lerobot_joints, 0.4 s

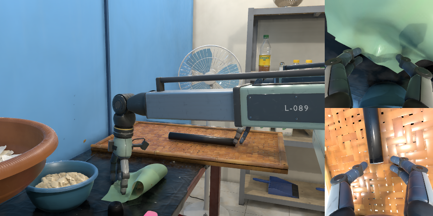R joints 50 84 5 22 -77 43, 409 -458 50, 36 14 -92, -8 -98 -18, 52, tips 0 -35 145, 12 34 146, -12 34 146. L joints -14 84 230 -4 -81 -34, 697 25 17, 8 4 -100, -66 75 -2, 78, tips 0 48 145, 12 -47 147, -12 -47 147. Torso joints 563. Camera 256 807 415, 35 -92 -18, -93 -36 0
{"right_j1.pos": 49.7, "right_j2.pos": 83.6, "right_j3.pos": 4.6, "right_j4.pos": 21.8, "right_j5.pos": -76.9, "right_j6.pos": 42.8, "right_grip.pos": 41, "right_thumb_x.pos": 0.0, "right_thumb_y.pos": -34.9, "right_thumb_z.pos": 145.3, "right_index_x.pos": 11.5, "right_index_y.pos": 34.1, "right_index_z.pos": 146.5, "right_middle_x.pos": -11.5, "right_middle_y.pos": 34.0, "right_middle_z.pos": 146.5, "left_j1.pos": -13.8, "left_j2.pos": 84.5, "left_j3.pos": 230.3, "left_j4.pos": -3.6, "left_j5.pos": -80.5, "left_j6.pos": -34.3, "left_grip.pos": 62, "left_thumb_x.pos": 0.0, "left_thumb_y.pos": 48.1, "left_thumb_z.pos": 145.4, "left_index_x.pos": 11.5, "left_index_y.pos": -47.0, "left_index_z.pos": 146.7, "left_middle_x.pos": -11.5, "left_middle_y.pos": -46.6, "left_middle_z.pos": 146.6, "t1.pos": 562.9}

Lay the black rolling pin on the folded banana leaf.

{"right_j1.pos": 44.8, "right_j2.pos": 83.8, "right_j3.pos": 13.0, "right_j4.pos": 19.3, "right_j5.pos": -72.9, "right_j6.pos": 42.9, "right_grip.pos": 42, "right_thumb_x.pos": 0.0, "right_thumb_y.pos": -35.3, "right_thumb_z.pos": 146.2, "right_index_x.pos": 11.5, "right_index_y.pos": 34.6, "right_index_z.pos": 146.9, "right_middle_x.pos": -11.5, "right_middle_y.pos": 34.2, "right_middle_z.pos": 146.0, "left_j1.pos": -14.1, "left_j2.pos": 83.9, "left_j3.pos": 233.9, "left_j4.pos": -4.2, "left_j5.pos": -80.7, "left_j6.pos": -34.0, "left_grip.pos": 61, "left_thumb_x.pos": 0.0, "left_thumb_y.pos": 47.1, "left_thumb_z.pos": 145.5, "left_index_x.pos": 11.5, "left_index_y.pos": -47.3, "left_index_z.pos": 148.0, "left_middle_x.pos": -11.5, "left_middle_y.pos": -47.0, "left_middle_z.pos": 146.6, "t1.pos": 562.4}
